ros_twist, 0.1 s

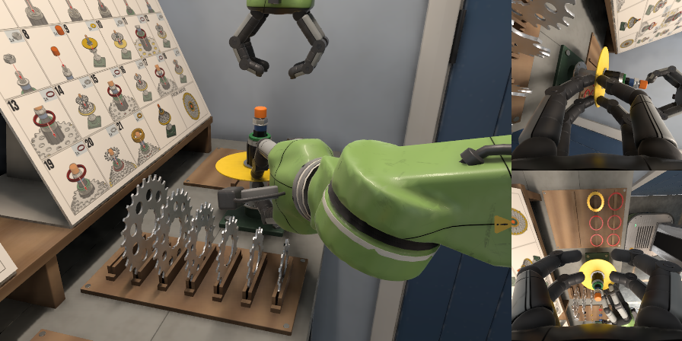R 515 -183 176, 0 0 -100, -100 1 0, 37, tips 18 -26 130, 18 26 131, -18 26 131, -18 -26 131. L 487 -23 82, 46 -82 -34, 17 -30 94, 0, tips 18 7 146, 18 -9 147, -18 -9 146, -18 7 146. Base. Camera 397 435 300, 22 -89 -41, -97 -24 2

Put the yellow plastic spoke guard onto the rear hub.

right_twist: {linear: {x: 0.000, y: 0.000, z: 0.000}, angular: {x: 0.00, y: 0.00, z: 0.00}}
right_gripper: {position: 0.037}
right_thumb: {thumb_x: 0.000, thumb_y: 0.000, thumb_z: 0.000}
right_index: {index_x: 0.000, index_y: 0.000, index_z: 0.000}
right_middle: {middle_x: 0.000, middle_y: 0.000, middle_z: 0.000}
right_ring: {ring_x: 0.000, ring_y: 0.000, ring_z: 0.000}
left_twist: {linear: {x: -0.013, y: 0.014, z: -0.004}, angular: {x: 0.00, y: 0.00, z: 0.00}}
left_gripper: {position: 0.002}
left_thumb: {thumb_x: 0.000, thumb_y: 0.000, thumb_z: 0.000}
left_index: {index_x: 0.000, index_y: -0.011, index_z: 0.003}
left_middle: {middle_x: 0.000, middle_y: 0.000, middle_z: 0.000}
left_ring: {ring_x: 0.000, ring_y: 0.009, ring_z: 0.002}
cmd_vel: {linear: {x: 0.000, y: 0.000}, angular: {z: 0.00}}
